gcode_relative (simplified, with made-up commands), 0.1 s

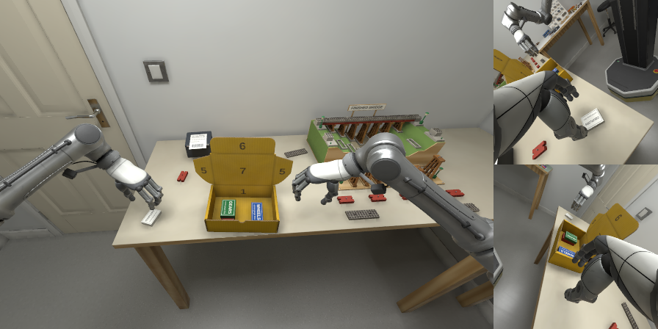R 537 -208 988, 2 8 -100, 30 95 8, 59, tips 12 13 134, 25 88 136, 6 89 135, -11 89 131. L 569 325 949, 0 0 -100, 29 96 0, 67, tips 12 -9 134, 25 -92 135, 7 -93 136, -11 -93 132. Base. Camera 140 -2 1479, 75 -2 -66, -2 -100 0

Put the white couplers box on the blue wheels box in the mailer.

T1 G91 G1 X0.0 Y0.0 Z0.0 A0.0 B0.0 C0.0 S59.4
T2 G91 G1 X0.1 Y0.2 Z-17.7 A0.0 B0.0 C0.0 S67.1
